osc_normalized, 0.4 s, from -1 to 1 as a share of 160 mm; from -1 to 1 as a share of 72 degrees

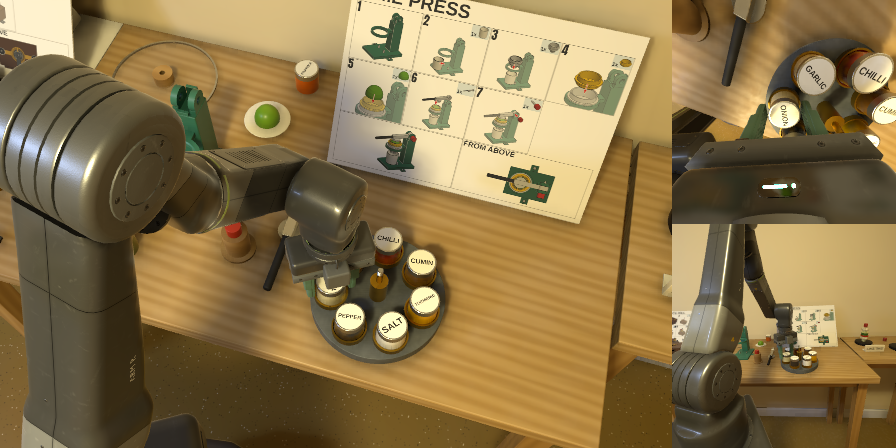R 393 245 60, -1 0 -100, 100 0 -1, 49. Base. Camera 296 -161 957, 12 48 -87, 97 -26 0

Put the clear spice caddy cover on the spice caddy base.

[-0.005, 0.051, 0.183, 0.000, 0.000, 0.004, 0.11, 0.000, 0.000, 0.000]
